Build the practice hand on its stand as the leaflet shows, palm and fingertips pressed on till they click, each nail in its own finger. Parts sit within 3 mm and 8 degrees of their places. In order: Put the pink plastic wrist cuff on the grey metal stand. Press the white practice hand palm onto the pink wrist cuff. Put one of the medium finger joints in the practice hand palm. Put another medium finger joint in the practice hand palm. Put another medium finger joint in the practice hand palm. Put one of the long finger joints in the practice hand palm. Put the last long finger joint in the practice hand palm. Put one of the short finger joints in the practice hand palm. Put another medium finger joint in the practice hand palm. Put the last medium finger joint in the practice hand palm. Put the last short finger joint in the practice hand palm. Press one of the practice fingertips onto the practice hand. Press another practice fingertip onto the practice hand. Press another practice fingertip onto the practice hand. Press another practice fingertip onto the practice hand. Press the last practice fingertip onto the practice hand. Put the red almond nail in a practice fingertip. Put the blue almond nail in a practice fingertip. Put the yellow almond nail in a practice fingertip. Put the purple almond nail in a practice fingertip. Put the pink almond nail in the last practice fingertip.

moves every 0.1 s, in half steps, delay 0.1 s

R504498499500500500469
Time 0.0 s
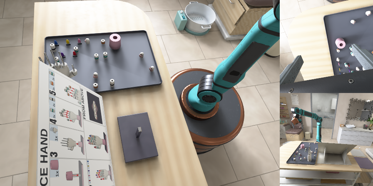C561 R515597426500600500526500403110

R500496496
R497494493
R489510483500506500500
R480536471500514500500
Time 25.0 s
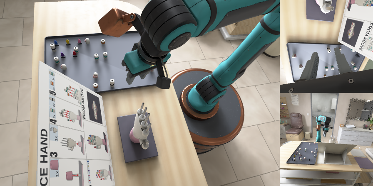C561 R516616327482598507418489444036

R456558620518464519500
R451558617519464516500
R447554619520466518500
R444552618522466517500
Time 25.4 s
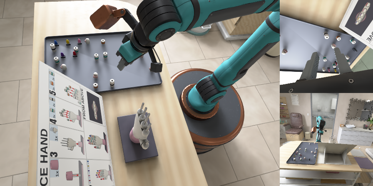C561 R508627347470595512433488427036

R442550618523466517500
R442552616524468519500
R439554615525470520500
R443560609525474520500
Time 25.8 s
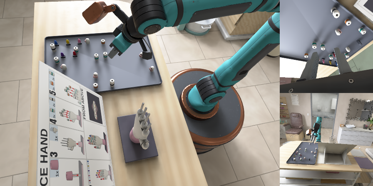C561 R498636366458589516450493414036

R449564601523478517500
R460568580518484513500
R471566558510492509500
R483556534
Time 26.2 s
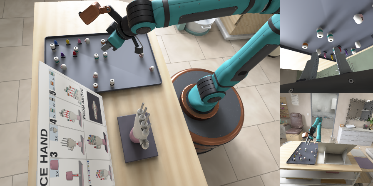C561 R489647382448583521462499408036

R494542517
R500522504
hold
hold
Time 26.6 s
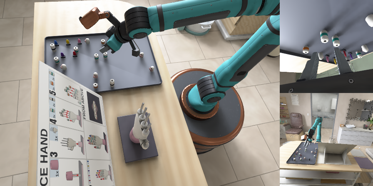C561 R487654386447582521462500407036

hold
hold
hold
R502498499
R501498497
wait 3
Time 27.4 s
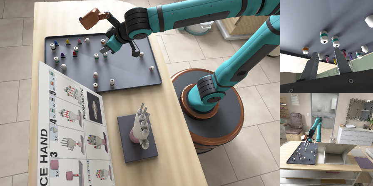C561 R487654385447582521462500407036

R502518499
R502538499
R502552499500498500500
R502550499
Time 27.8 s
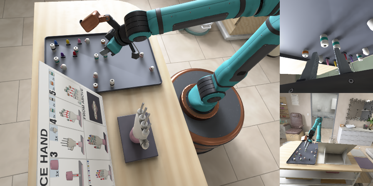C561 R487658385447582522462500407036

R503538501
R503524501
hold
R502504499
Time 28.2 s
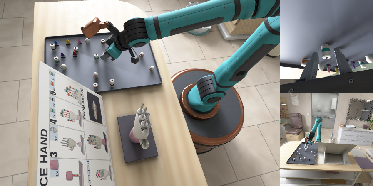C561 R487664385447582521463500407036

hold
R502498499500500500473
hold
hold
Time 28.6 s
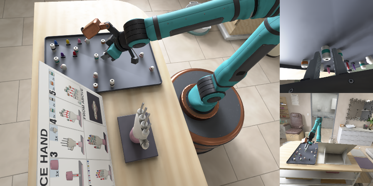C561 R487665385447582521463500407017

hold
R502494499
R502478499
R503456497
R511430483
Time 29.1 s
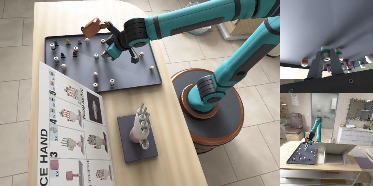C561 R487662385447582521463500407017

R523414464
R536408437500502500500
R548412418499504496500
R555422404497508493500
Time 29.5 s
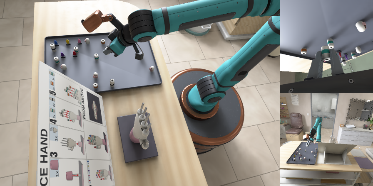C561 R492648376447582522462500408017

R560428398494514489500
R563434395493518488500
R564438392492522486500
R564442392493524488500
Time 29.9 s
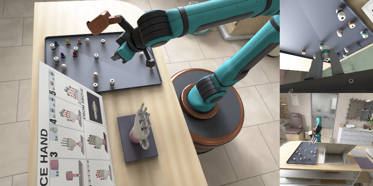C561 R501637361453585523455500411017

R564444392495526491500
R563444390499526496500
R565444390499524498500
R565446390499524498500
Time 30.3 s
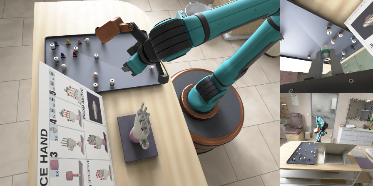C561 R512628343460587528442500418017

R563446390499524498500
R563446390499526498500
R561446391499526498500
R561446389499526498500
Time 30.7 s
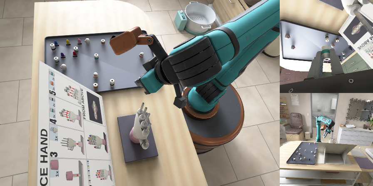C561 R523619324465588533431500428017

R560446387501524497500
R555446387504524499500
R551446386504524500500
R541450388506524504500
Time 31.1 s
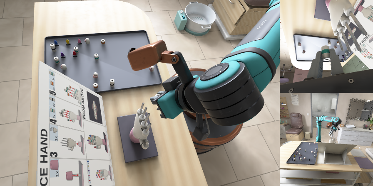C561 R533609305470587538421500438017

R528458393508524505500
R503472411510520505500
R476490432510516505500
R455524455508512503500
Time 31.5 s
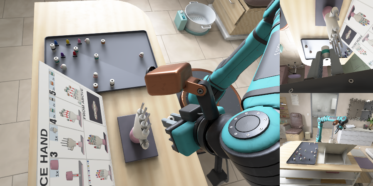C561 R537603287473584546414500449017

R446556469506508504500
R455576483
R472580489503502503500
R490564497501500502500
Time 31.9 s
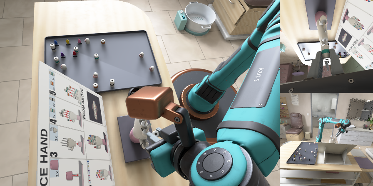C561 R528612282473582551412501453017

R498546501
R501524502
R501510502
hold
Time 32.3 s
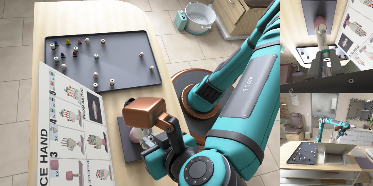C561 R527620281473582551412500453017

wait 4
R501498504
R500496506
hold
R501496504
